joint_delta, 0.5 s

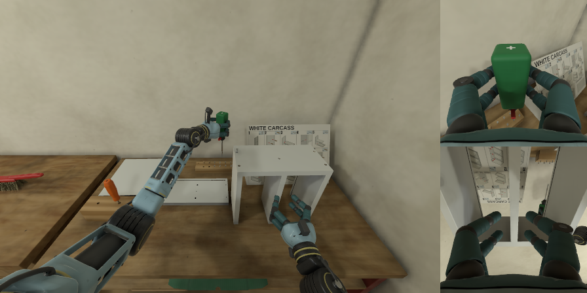R joints 3 28 -39 119 -45 -28 -24, 531 -58 187, 94 35 1, -35 94 -1, 38, tips 19 -27 131, 19 27 131, -19 27 131, -19 -27 131. L joints 47 17 -13 71 -142 36 -104, 781 230 302, 95 -26 -18, -27 -96 -2, 34, tips 19 22 129, 19 -29 131, -19 -28 131, -19 23 129. Torso joints 749. Base. Head 18 33. Camera 139 29 629, 79 26 -55, 32 -95 0

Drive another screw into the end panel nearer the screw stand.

R499500501501499500501499t500499500i500500500m500501500r500499500 L522507466343691394310485t499461476i498558454m500558452r499448456 B500500500
